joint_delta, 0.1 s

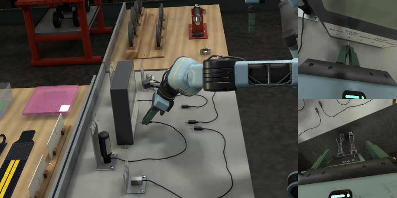R joints 150 29 -79 120 -48 97 -83, 287 -83 1193, 0 0 -100, 0 -100 0, 110. L joints 124 23 -119 89 60 -58 89, 654 142 910, 59 8 -81, 13 -99 0, 12. Torso joints 427. Base. Camera 280 1643 1831, 20 -86 -48, -98 -19 -8

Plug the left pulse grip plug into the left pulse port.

L499499500496501501497488 B500500500
